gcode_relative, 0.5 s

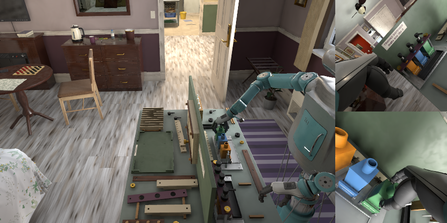R 485 -321 99, 1 -4 -100, 100 0 1, 47, tips 16 10 125, 21 72 125, 5 72 125. L 411 326 238, 20 -5 -98, -95 25 -21, 60, tips 15 -9 125, 21 -84 125, 4 -85 125. Base. Camera 818 914 1050, 1 -84 -54, -100 0 -2

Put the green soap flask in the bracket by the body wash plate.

T1 G91 G1 X0.0 Y0.0 Z0.0 A0.0 B0.0 C0.0 S58.3
T1 M100 (thumb) -0.4 -20.3 1.1
T1 M100 (index) -0.1 17.5 2.1
T1 M100 (middle) -0.3 15.2 2.2
T2 G91 G1 X0.0 Y0.0 Z0.0 A0.0 B0.0 C0.0 S60.2
